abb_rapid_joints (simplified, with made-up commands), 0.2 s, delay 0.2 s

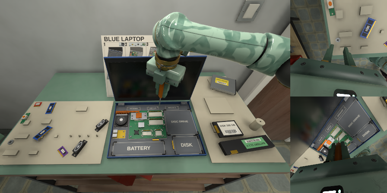R joints 98 23 -85 96 129 -116 147, 478 -66 174, 1 1 -100, -57 -82 -1, 16. L joints 104 93 -107 104 116 -95 22, 364 531 82, 0 0 -100, -30 -95 0, 32. Torso joints 322. Base. Head -1 47. Camera 152 -1 507, 68 -1 -74, -1 -100 0
T_ROB_R: MoveAbsJ [98.1,22.7,-85.0,96.0,129.4,-115.6,146.7], v10, fine, tool0;
T_ROB_R: g_MoveTo 16.2;
T_ROB_L: MoveAbsJ [104.2,93.2,-107.2,103.6,115.8,-95.4,22.3], v10, fine, tool0;
T_ROB_L: g_MoveTo 31.5;
Set_torso [321.8];
Set_base [0.0,0.0,0.0];
Set_head [-0.8,47.3];

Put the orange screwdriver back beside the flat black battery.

T_ROB_R: MoveAbsJ [93.6,40.0,-78.0,106.6,133.4,-124.3,120.2], v400, fine, tool0;
T_ROB_R: g_MoveTo 13.3;
T_ROB_L: MoveAbsJ [104.1,93.2,-107.3,103.6,115.6,-95.1,22.2], v10, fine, tool0;
Set_torso [322.6];
Set_base [-0.1,0.0,0.0];
Set_head [-0.9,47.3];
